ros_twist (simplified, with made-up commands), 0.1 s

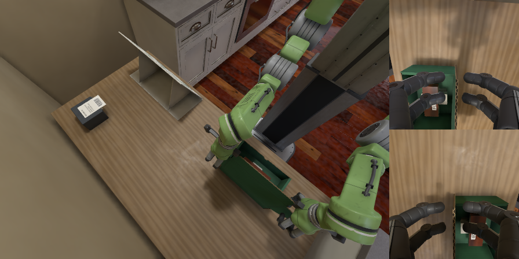R 553 -146 971, 1 0 -100, -100 -3 -1, 26, tips 18 -21 130, 18 21 130, -18 21 131, -18 -21 131. L 547 158 971, 0 0 -100, 100 3 0, 26, tips 18 21 130, 18 -21 130, -18 -21 131, -18 21 131. Base. Camera 766 -95 1625, -31 -27 -91, -70 72 2

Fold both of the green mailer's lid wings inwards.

right_twist: {linear: {x: 0.000, y: 0.000, z: 0.000}, angular: {x: 0.00, y: 0.00, z: 0.00}}
right_gripper: {position: 0.026}
right_thumb: {thumb_x: 0.000, thumb_y: 0.000, thumb_z: 0.000}
right_index: {index_x: 0.000, index_y: 0.000, index_z: 0.000}
right_middle: {middle_x: 0.000, middle_y: 0.000, middle_z: 0.000}
right_ring: {ring_x: 0.000, ring_y: 0.000, ring_z: 0.000}
left_twist: {linear: {x: -0.001, y: 0.001, z: -0.003}, angular: {x: 0.00, y: 0.01, z: 0.05}}
left_gripper: {position: 0.026}
left_thumb: {thumb_x: 0.000, thumb_y: 0.000, thumb_z: 0.000}
left_index: {index_x: 0.000, index_y: 0.000, index_z: 0.000}
left_middle: {middle_x: 0.000, middle_y: 0.000, middle_z: 0.000}
left_ring: {ring_x: 0.000, ring_y: 0.000, ring_z: 0.000}
cmd_vel: {linear: {x: 0.000, y: 0.000}, angular: {z: 0.00}}
